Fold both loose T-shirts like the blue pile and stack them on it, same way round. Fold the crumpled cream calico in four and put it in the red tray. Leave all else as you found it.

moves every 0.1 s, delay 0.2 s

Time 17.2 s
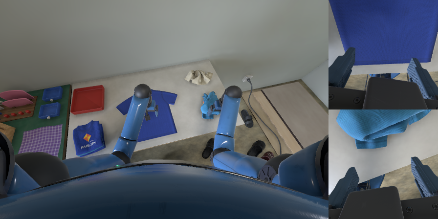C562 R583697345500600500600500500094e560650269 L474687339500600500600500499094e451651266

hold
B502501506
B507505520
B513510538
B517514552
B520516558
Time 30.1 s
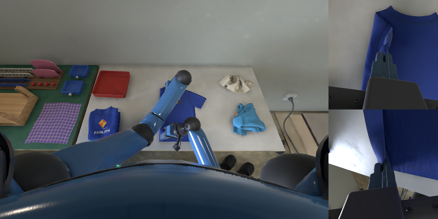C562 R496690305440580500580560499004e558652230 L506678372472591530596529503002e477636291

R506504500500500510500 L520519500505497504500
R505505500500500507500 L517521499506497504500
R504505500 L514522499506497504500
R503504499500500501500 L510519500505498503500
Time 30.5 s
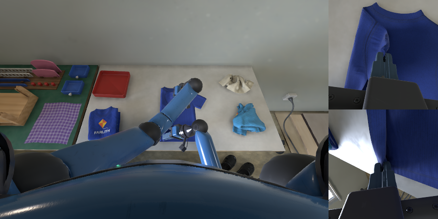C562 R499692305428569500569572499004e556651226 L516685372464586536593535510002e484631291

R502502499 L506513500503499502500
R500501500 L502507499
L501502499
R500500500
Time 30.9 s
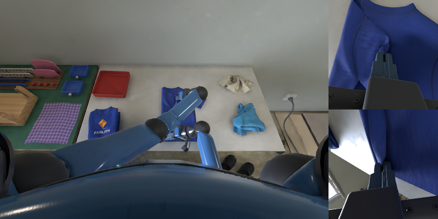C562 R500694305426567500567574499004e556651225 L520693372459582541591538515002e490626293

hold
hold
R498500500 L498500500
R496500500 L495500500
R494499500 L493501500
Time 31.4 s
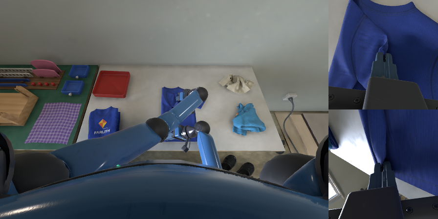C562 R500694305426567500567574499004e556651226 L521694372459581541591538515002e491626293

R493499500 L493500500
R493499500 L493500501
R494500500 L493500501
R496500500 L495500500
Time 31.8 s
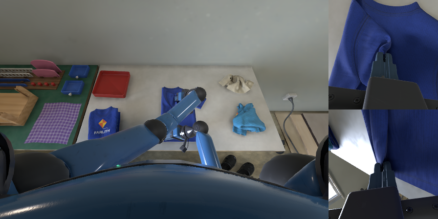C562 R498694305426567500567574499004e556651226 L519694372459581541591538515002e489628292

L498499500
L499499500501499501500
hold
L500500500500500500500
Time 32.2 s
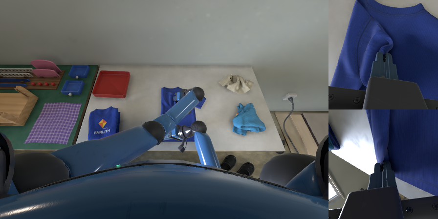C562 R496694305426567500567574499004e557651227 L517694372459581541591538515002e487630291

L500500500
R500500499500500500512 L500500500500500500518
hold
hold
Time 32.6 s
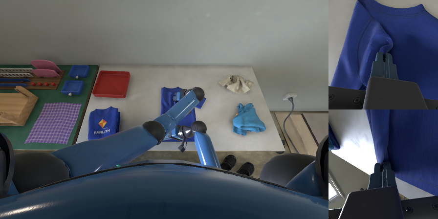C562 R496694305426567500567574499004e557651227 L516694372458581541591539516002e487629291

hold
hold
hold
hold
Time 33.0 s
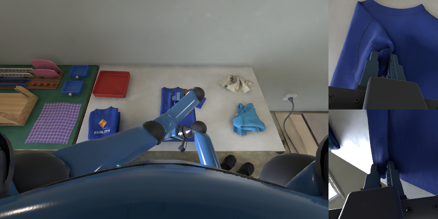C562 R496694305426567500567574499015e557651227 L517694372458581541591539516020e487629291

R500500500
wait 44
R505499500 L504499498
R511497500 L508496496
R516494500 L511492494
R518491500 L512488492
R518488500 L510486491
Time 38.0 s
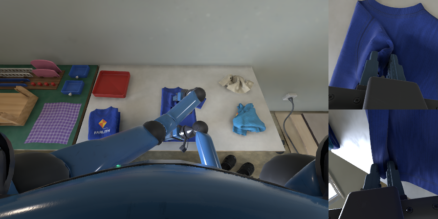C562 R498693305426567500567574499016e556651226 L518693371458581541591539516020e488629291

R517486500 L507484491
R515484500 L505481491
R512483499 L504479492
R509485500 L503482494
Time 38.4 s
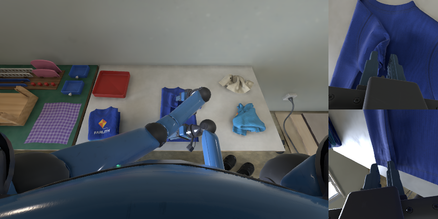C562 R506688305426567501567574499016e553651225 L522687368458581541591539516020e489630289

R506489500 L501487495
R503493500 L500493497
hold
hold
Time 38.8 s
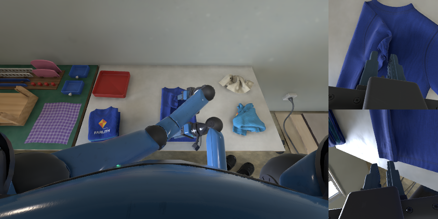C562 R511682305426567501567574499016e552651225 L524679365458581541591539516020e489631287

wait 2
L500499500
B500493500
B500481500
B500468499
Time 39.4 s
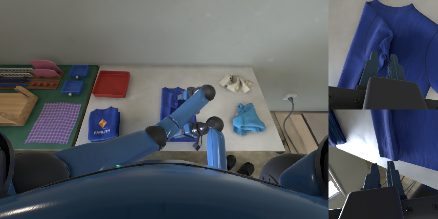C562 R511681305426567500567574499016e552651225 L524679364458581541591539516020e489631287

B499460499
B499457499
B499460499
B499469499
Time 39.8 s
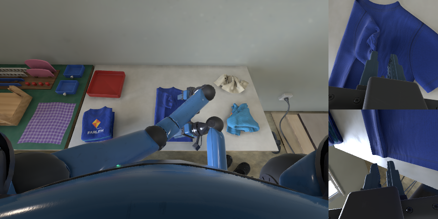C562 R511681305426568500567574499016e553651225 L524679364458581541591538516020e490631286

B499481499
hold
hold
hold
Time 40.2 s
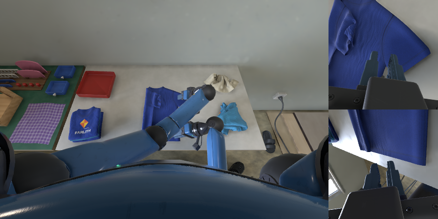C562 R510681305426567500567574499016e550651225 L523679364458581541591539516020e487631287

hold
hold
hold
hold
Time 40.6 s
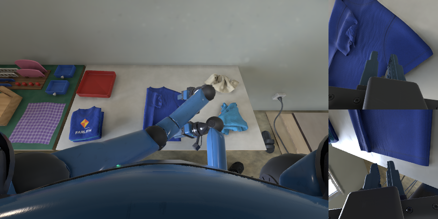C562 R511681305426567500567574499016e553651225 L524679364458581541591539516020e490631287

hold
hold
hold
R504499502501501498503 L492500501498500498500
